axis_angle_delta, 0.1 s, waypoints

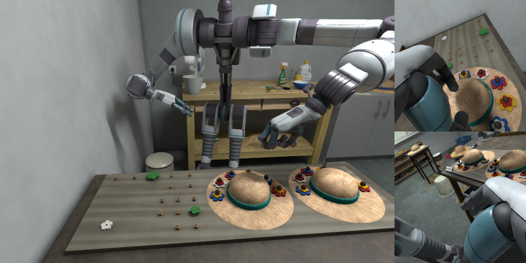R 222 -174 202, -69 37 -62, 51 86 -4, 119, tips 21 -14 152, 30 130 154, 6 130 155. L 514 301 191, -9 -11 -99, -55 83 -4, 23, tips 24 -28 134, 25 -89 135, 9 -54 92. Base. Camera 1189 247 541, -86 -30 -41, -32 95 -1

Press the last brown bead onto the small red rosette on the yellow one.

right position: 0.1 -0.1 0.0; rotation: -0.55 -0.08 0.83 0.1; thumb: 0.0 0.0 0.0
left position: 2.2 3.8 0.5; rotation: 0.02 -0.05 1.00 6.3; gripper: 2.4; thumb: 0.0 0.0 0.0; index: 0.0 0.1 0.0; middle: 0.0 0.0 -0.1
base: 0.1 0.0 0.0
